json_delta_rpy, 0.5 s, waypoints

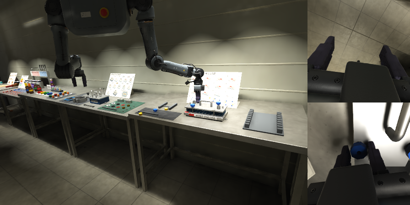R 236 -590 101, -1 -1 -100, -94 34 0, 37. L 342 361 259, 0 0 -100, -29 -96 0, 94. Base. Camera -1034 -328 505, 95 6 -30, 4 -100 -8

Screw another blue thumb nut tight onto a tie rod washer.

{"right": {"position": {"x": 0.5, "y": 0.1, "z": 0.0}, "rotation": {"roll": 0.0, "pitch": 0.1, "yaw": 32.5}}, "base": {"forward": 0.1, "left": -0.1, "turn_left": 0.0}}
